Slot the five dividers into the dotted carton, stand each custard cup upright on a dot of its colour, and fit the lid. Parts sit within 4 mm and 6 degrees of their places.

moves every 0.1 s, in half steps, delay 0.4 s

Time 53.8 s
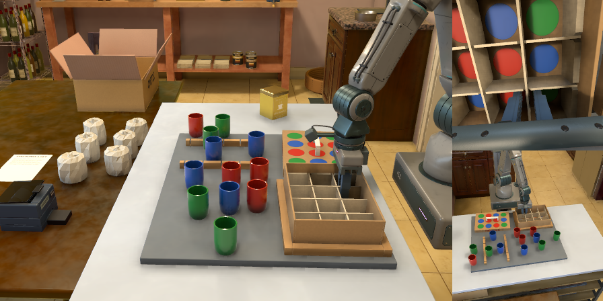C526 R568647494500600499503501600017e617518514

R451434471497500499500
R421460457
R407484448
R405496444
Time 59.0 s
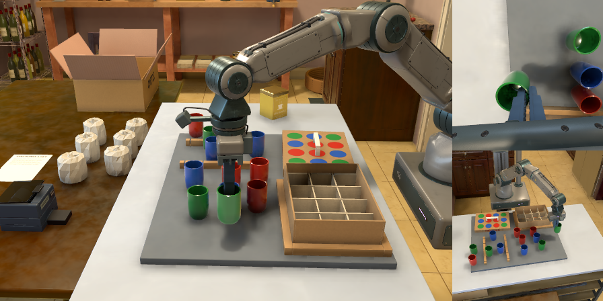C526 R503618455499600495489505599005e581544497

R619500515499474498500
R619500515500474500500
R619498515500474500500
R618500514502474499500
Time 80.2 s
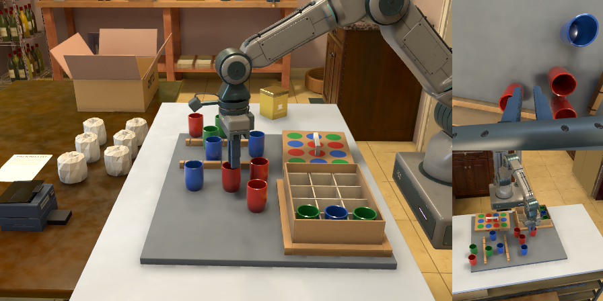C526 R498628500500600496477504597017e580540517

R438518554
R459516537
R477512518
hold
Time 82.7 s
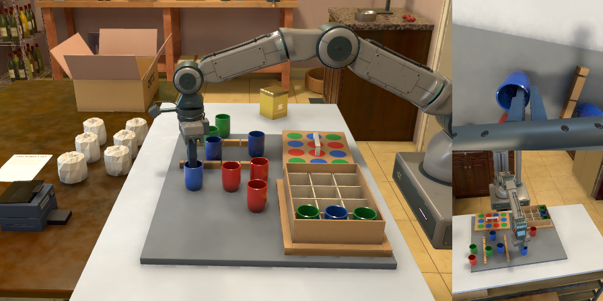C526 R476640519500600496477504597005e562564525

R500470500500500500507
R500440500
R502410499500498500500
R513398495500496500500
R533404486500494500500
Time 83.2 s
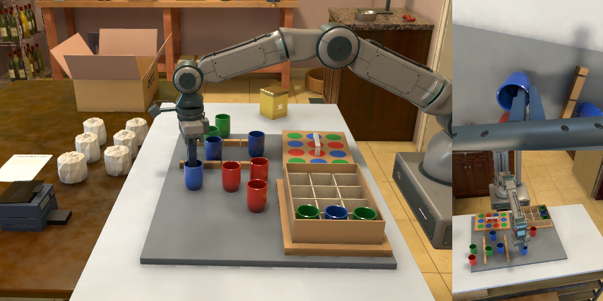C526 R476638519500600496477504597004e562564525

R560432473500492500500
R586464462500492500500
R603490455500492500500
R608498453499492498500
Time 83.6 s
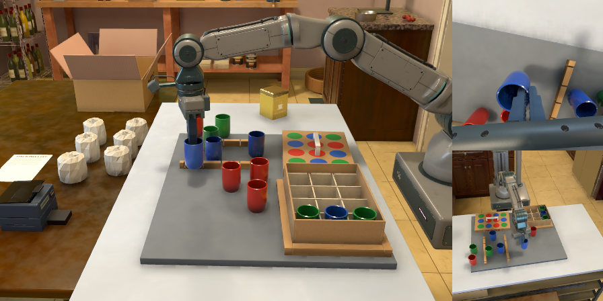C526 R479620518500600496475504597005e566556524

R606500452499492498500
R606500452501492497500
R606500454502492499500
R606500454500492500500
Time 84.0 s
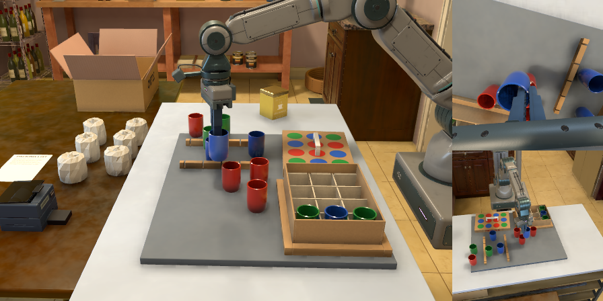C526 R497615509500600496469504595005e583537522

R606500454499494498500
R606500454499494498500
R604498454499492498500
R606498454500492500500
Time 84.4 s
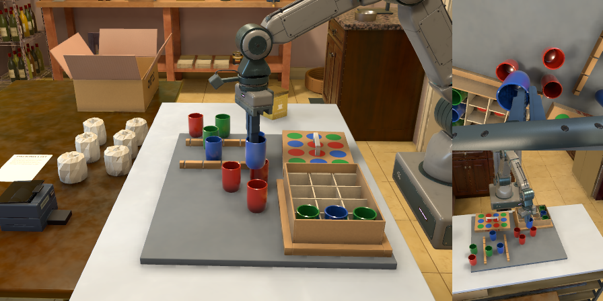C526 R519616499500600496464503593005e599526519

R604500452500492500500
R606500452499494498500
R602504453499494498500
R597512457499494498500
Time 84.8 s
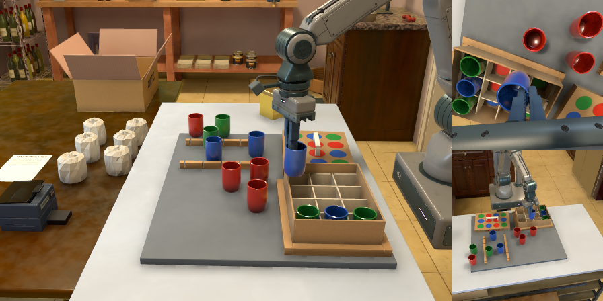C526 R537616491501600496460504592005e611520518

R579518465500494500500
R554520478500496500500
R528516488499496498500
R509510496
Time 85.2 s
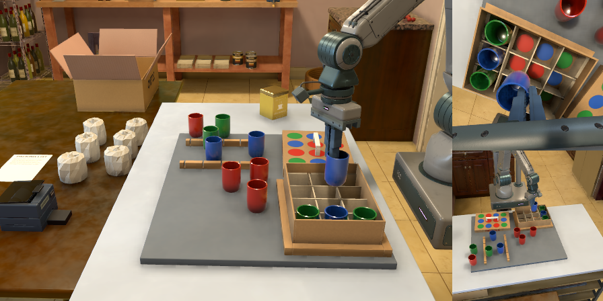C526 R561617480501600496455504589005e628515517

hold
hold
R500498500
R500508500
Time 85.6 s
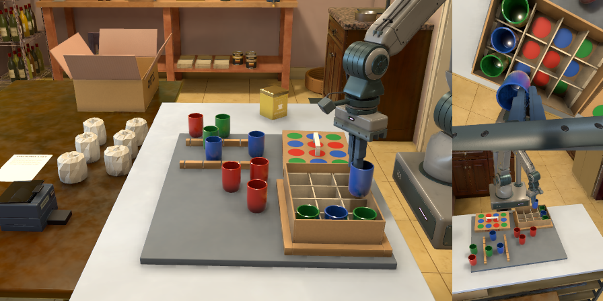C526 R568620476501600496453504588005e631514517

R500524500
R501546502
R498562501501500502500
R500568500
R500562500
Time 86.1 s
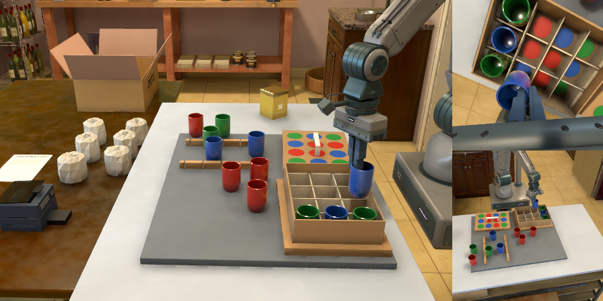C526 R568621476501600496453504588005e631514517

R501548502
R499532503
R500520500
hold
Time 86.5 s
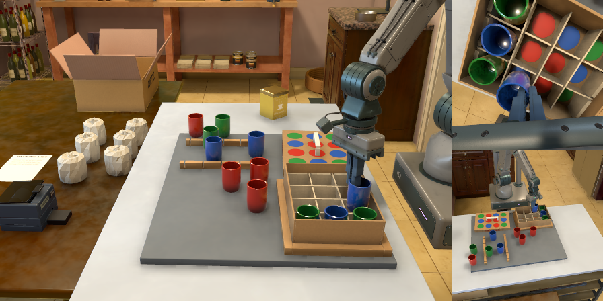C526 R568632476501600496453504588005e624516514

hold
R500502500500500500512
hold
hold
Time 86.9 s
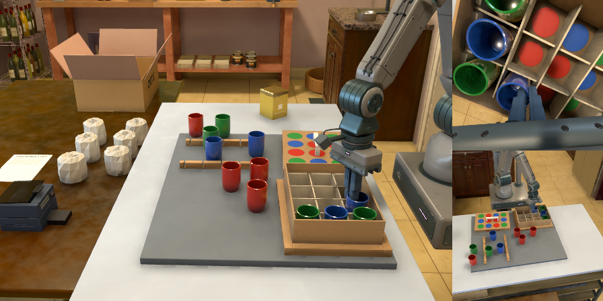C526 R568640476501600496453504588005e618518513

hold
R500496500
R500482500
R498464501
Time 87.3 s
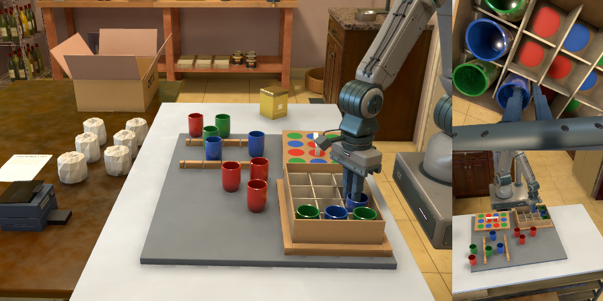C526 R568640476501600496453504588017e618518513

R484444502500498500500
R463438505503494501500
R430456510503490503500
R408482514505486502500
